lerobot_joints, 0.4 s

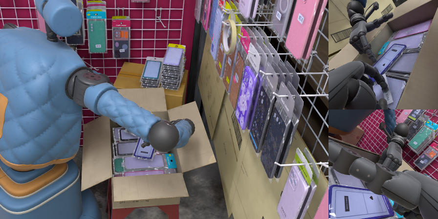R joints 97 90 -110 115 -39 45 81, 416 -323 597, 4 28 -96, 10 95 28, 44, tips 125 10 37, 29 101 125, 6 41 65, -13 37 59. L joints 66 7 -84 112 31 -64 24, 395 -158 580, 2 -12 -99, -27 96 -12, 9, tips 17 -34 107, 26 -74 122, 6 -44 73, -13 -41 65. Torso joints 93. Camera -500 -1155 1684, 61 52 -60, 68 -73 6
{"right_j1.pos": 97.3, "right_j2.pos": 90.1, "right_j3.pos": -110.2, "right_j4.pos": 114.6, "right_j5.pos": -39.0, "right_j6.pos": 45.4, "right_j7.pos": 80.7, "right_grip.pos": 46, "right_thumb_x.pos": 125.0, "right_thumb_y.pos": 9.9, "right_thumb_z.pos": 36.7, "right_index_x.pos": 28.5, "right_index_y.pos": 100.6, "right_index_z.pos": 124.5, "right_middle_x.pos": 5.6, "right_middle_y.pos": 40.5, "right_middle_z.pos": 64.8, "right_ring_x.pos": -13.0, "right_ring_y.pos": 37.3, "right_ring_z.pos": 59.1, "left_j1.pos": 66.5, "left_j2.pos": 7.4, "left_j3.pos": -83.6, "left_j4.pos": 112.1, "left_j5.pos": 31.4, "left_j6.pos": -63.8, "left_j7.pos": 24.0, "left_grip.pos": 9, "left_thumb_x.pos": 17.0, "left_thumb_y.pos": -34.0, "left_thumb_z.pos": 107.0, "left_index_x.pos": 26.1, "left_index_y.pos": -74.4, "left_index_z.pos": 122.4, "left_middle_x.pos": 5.6, "left_middle_y.pos": -43.8, "left_middle_z.pos": 72.9, "left_ring_x.pos": -13.2, "left_ring_y.pos": -40.5, "left_ring_z.pos": 64.9, "t1.pos": 92.5}

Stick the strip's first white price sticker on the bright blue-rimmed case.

{"right_j1.pos": 94.7, "right_j2.pos": 86.9, "right_j3.pos": -111.0, "right_j4.pos": 118.4, "right_j5.pos": -41.4, "right_j6.pos": 37.9, "right_j7.pos": 83.2, "right_grip.pos": 46, "right_thumb_x.pos": 125.5, "right_thumb_y.pos": 10.0, "right_thumb_z.pos": 36.7, "right_index_x.pos": 28.6, "right_index_y.pos": 100.5, "right_index_z.pos": 124.5, "right_middle_x.pos": 5.6, "right_middle_y.pos": 40.6, "right_middle_z.pos": 64.7, "right_ring_x.pos": -13.0, "right_ring_y.pos": 37.4, "right_ring_z.pos": 59.0, "left_j1.pos": 66.8, "left_j2.pos": 7.0, "left_j3.pos": -83.8, "left_j4.pos": 111.8, "left_j5.pos": 32.1, "left_j6.pos": -65.0, "left_j7.pos": 24.1, "left_grip.pos": 9, "left_thumb_x.pos": 17.1, "left_thumb_y.pos": -33.8, "left_thumb_z.pos": 107.0, "left_index_x.pos": 25.9, "left_index_y.pos": -74.2, "left_index_z.pos": 122.3, "left_middle_x.pos": 5.6, "left_middle_y.pos": -43.9, "left_middle_z.pos": 72.4, "left_ring_x.pos": -13.2, "left_ring_y.pos": -40.6, "left_ring_z.pos": 64.4, "t1.pos": 92.5}
